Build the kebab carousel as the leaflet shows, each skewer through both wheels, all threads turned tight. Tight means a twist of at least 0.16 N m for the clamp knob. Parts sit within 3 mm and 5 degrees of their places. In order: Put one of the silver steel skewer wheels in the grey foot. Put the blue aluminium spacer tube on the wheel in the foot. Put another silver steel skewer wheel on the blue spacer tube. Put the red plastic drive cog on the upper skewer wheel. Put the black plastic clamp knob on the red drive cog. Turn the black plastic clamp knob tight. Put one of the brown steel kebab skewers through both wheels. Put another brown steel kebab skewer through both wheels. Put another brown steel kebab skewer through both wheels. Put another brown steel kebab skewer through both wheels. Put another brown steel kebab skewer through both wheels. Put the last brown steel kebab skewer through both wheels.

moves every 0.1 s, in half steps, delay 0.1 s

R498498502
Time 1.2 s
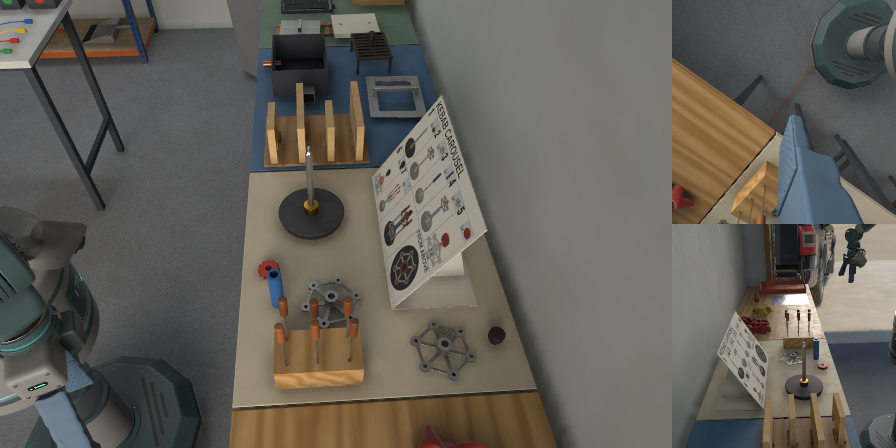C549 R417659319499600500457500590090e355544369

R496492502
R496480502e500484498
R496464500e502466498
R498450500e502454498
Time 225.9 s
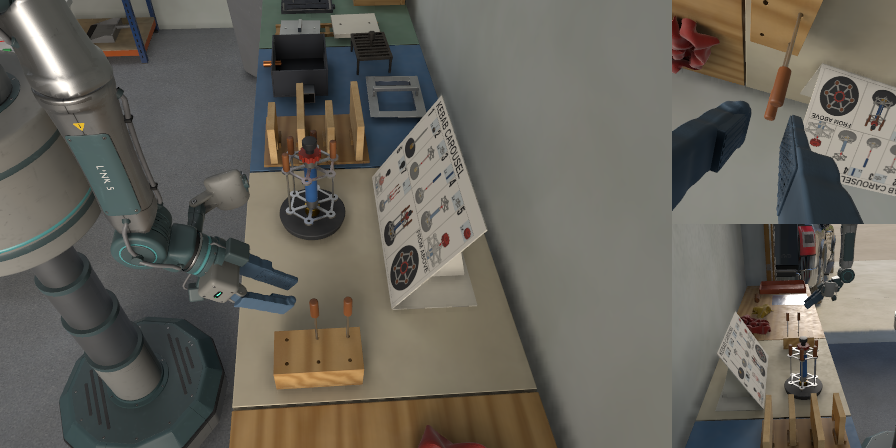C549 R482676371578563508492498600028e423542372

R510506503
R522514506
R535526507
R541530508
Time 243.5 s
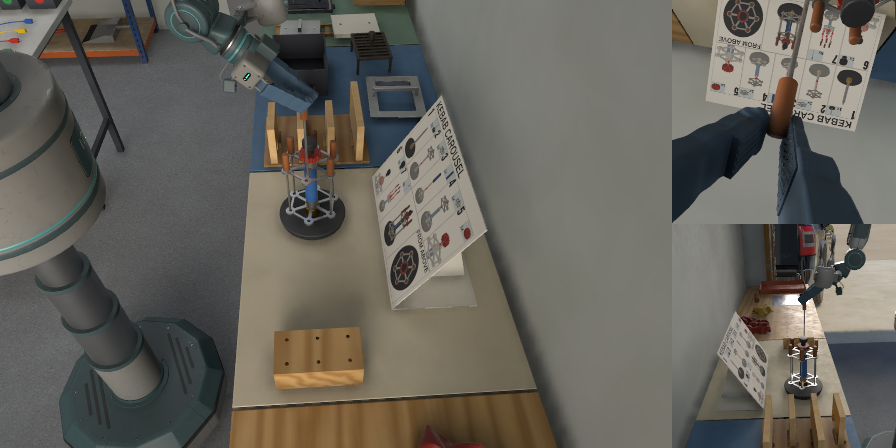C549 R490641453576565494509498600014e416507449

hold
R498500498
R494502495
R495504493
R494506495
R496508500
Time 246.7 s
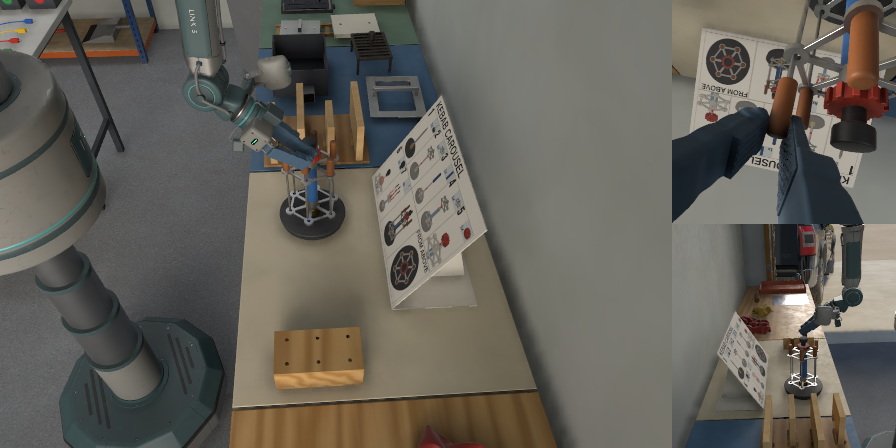C549 R489676452576565494509498600014e436539454

R500504504498500498500
R500506502
R498508502
R498506500
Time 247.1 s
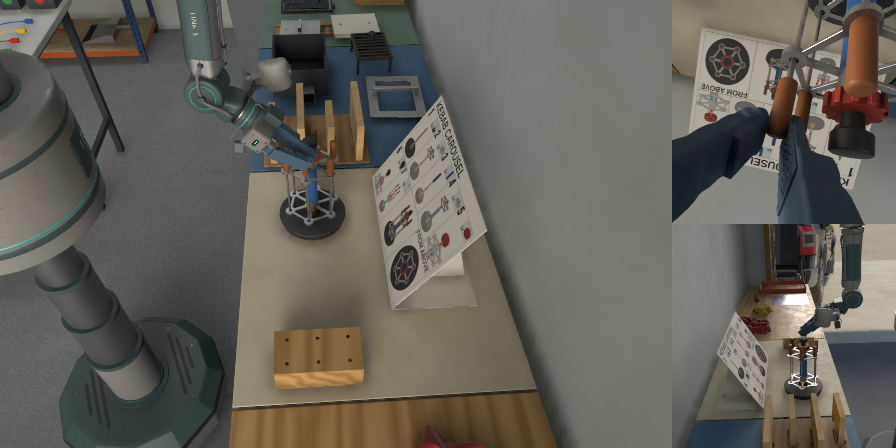C549 R489678452576564494509499600014e436541455

R496506500
R498508500
R498508500
R498508502
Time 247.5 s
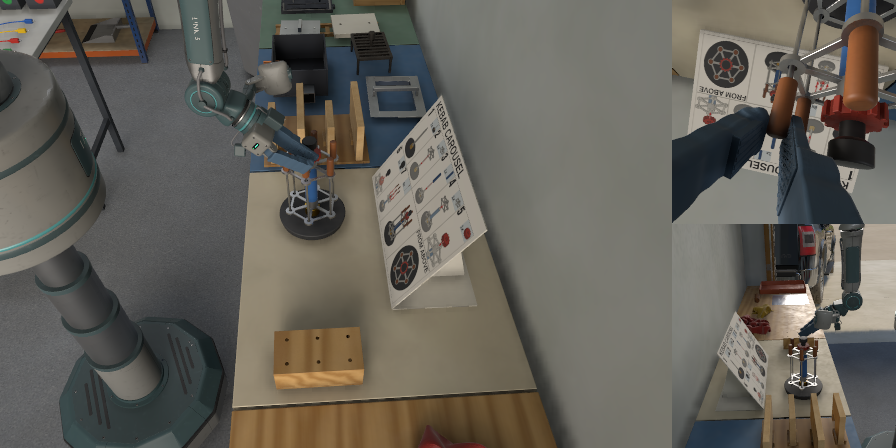C549 R489680452576565494509499600014e437543455

R498506502
R498506500
R498506500500500502500
R498508500
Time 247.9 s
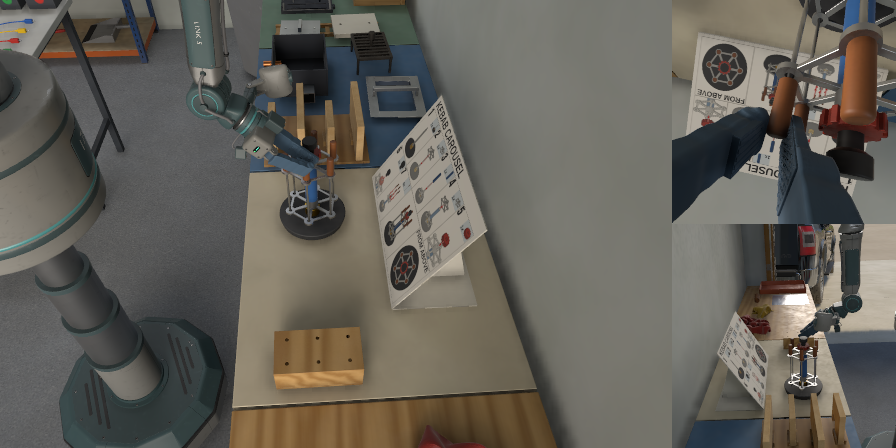C549 R489682452576565494509499600014e438545456

R498508500
hold
hold
hold
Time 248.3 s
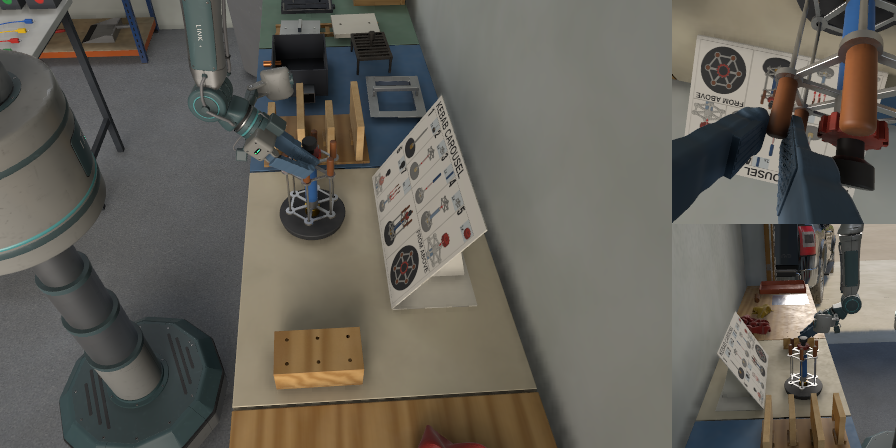C549 R489683452576565494509499600014e438546456

R496500500500500500540
R496500500500500500540
R496500500500500500540
R498500500500500500540
R498496500500500500535
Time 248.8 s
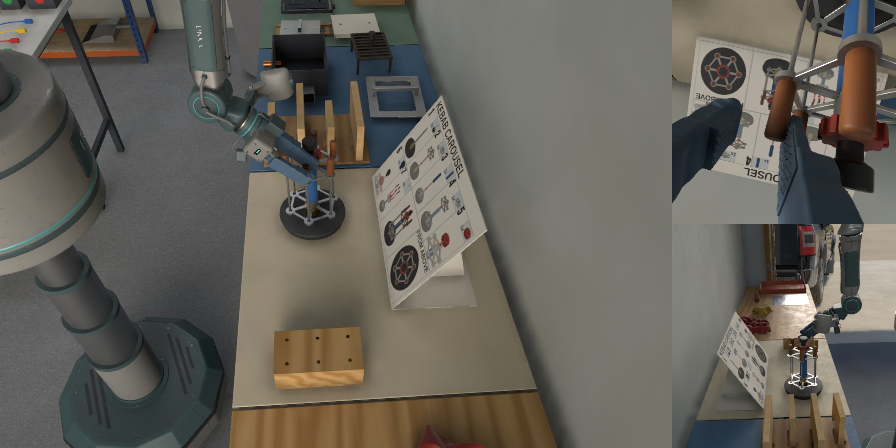C549 R489683452576565494509499600056e438546456

hold
hold
hold
hold
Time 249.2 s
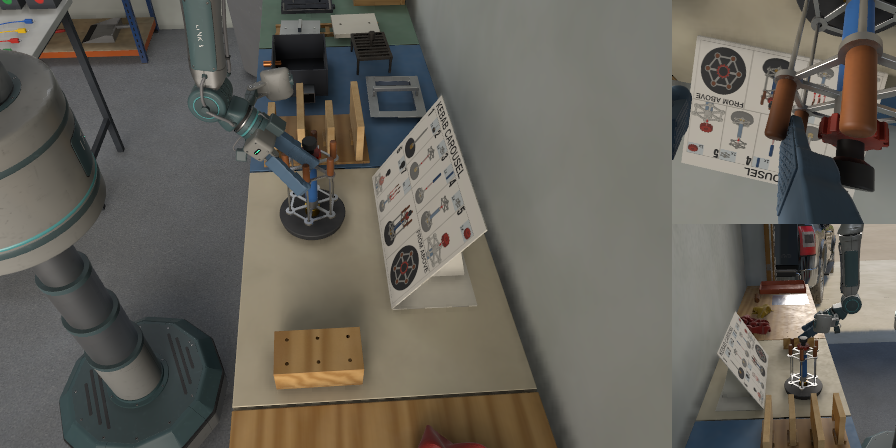C549 R489683452576565494509499600070e438546456

hold
R492490503
R485482507
R471466507
R459452506
R449436505
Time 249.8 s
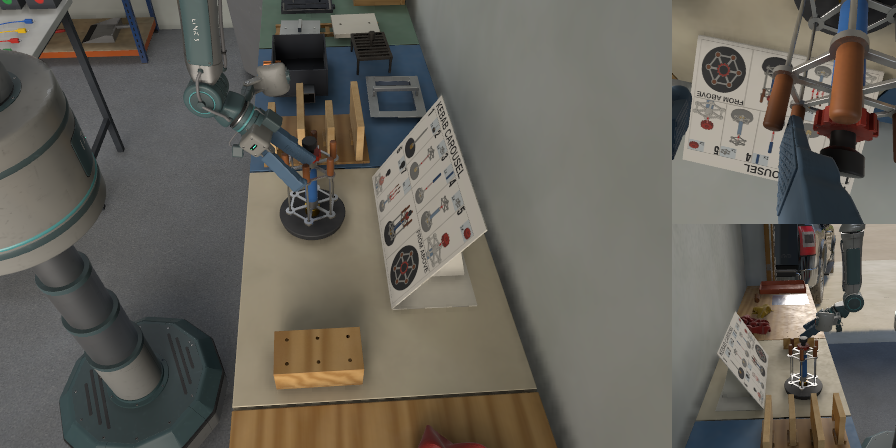C549 R485678453575565494509499600070e435540457

R445424505
R450414501
R458410500
R464416499
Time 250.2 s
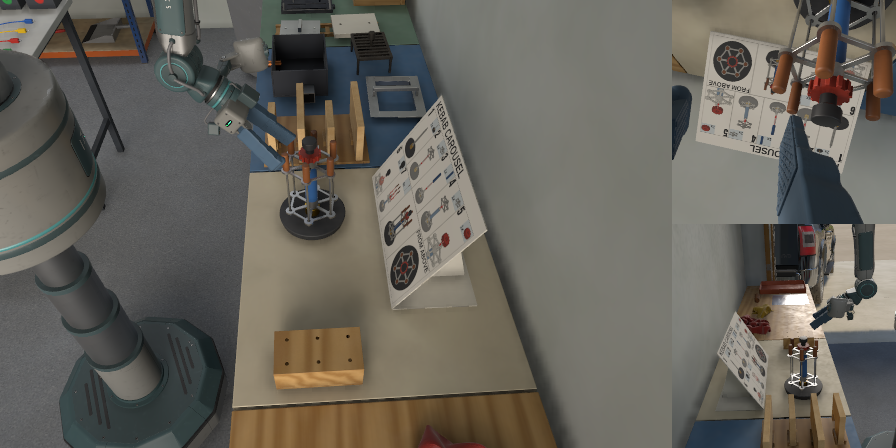C549 R475662454576565494509499600070e426523458

R466426499
R474444500
R480462500
R490482499
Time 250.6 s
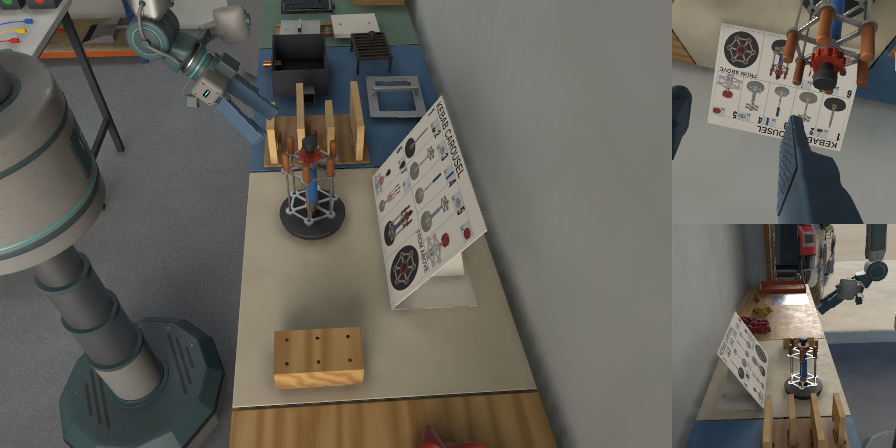C549 R469649454576565494509499600070e417511457

R496492500
hold
hold
hold
